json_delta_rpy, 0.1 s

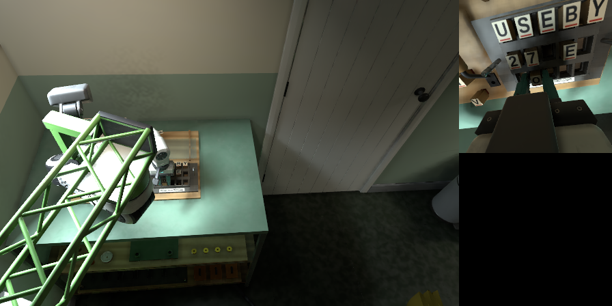R 636 78 49, 0 0 -100, 38 -92 0, 29. Base. Camera -30 -364 1266, 59 14 -79, 31 -95 6

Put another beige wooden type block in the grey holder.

{"arm": {"position": {"x": 0.1, "y": 0.1, "z": 3.3}}}
